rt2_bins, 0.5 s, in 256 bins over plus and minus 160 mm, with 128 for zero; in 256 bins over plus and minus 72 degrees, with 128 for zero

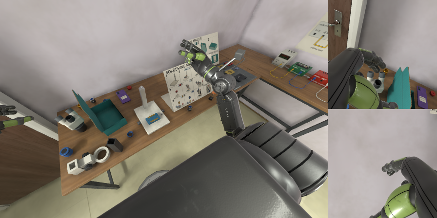R 460 -335 458, 65 68 34, 74 -66 -11, 96, tips 15 -12 123, 23 106 124, 6 106 125, -10 40 66, -21 39 59. L 469 263 387, 52 -64 -57, -78 -63 0, 68, tips 15 -5 125, 24 -88 126, 6 -88 125, -10 -40 65, -21 -39 59. Base. Head -29 53. Camera 86 -36 665, 53 -30 -80, -49 -87 0

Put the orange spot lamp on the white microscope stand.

0 136 75 88 233 110 134 0 128 128 128 128 128 128 128 128 128 128 128 128 128 128 128 128 128 128 128 128 128 76 128 128 128 128 128 128 128 128 128 128 128 128 128 128 128 128 128 128 128 128
